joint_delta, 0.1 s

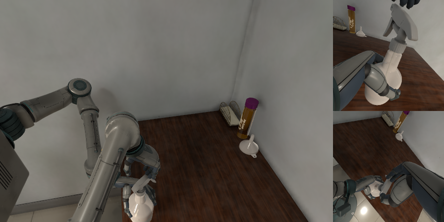R joints 85 16 121 84 26 130 173, 525 34 293, -35 -8 -93, 86 38 -35, 46, tips 15 17 122, 21 78 123, 3 78 123, -13 78 120, -27 80 107. L joints 92 51 60 125 -16 55 -29, 526 8 112, 31 -76 -57, -93 -37 -1, 76, tips 15 0 122, 22 -91 122, 4 -93 124, -12 -93 121, -27 -89 104. Torso joints 757. Camera 583 -388 868, 6 78 -63, 100 -8 -1

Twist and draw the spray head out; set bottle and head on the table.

R493497510502479515499499t500501500i500499500r500500500l500500500 L499478500506490575492485t496457492i498517501m502523497r501508501l501503501
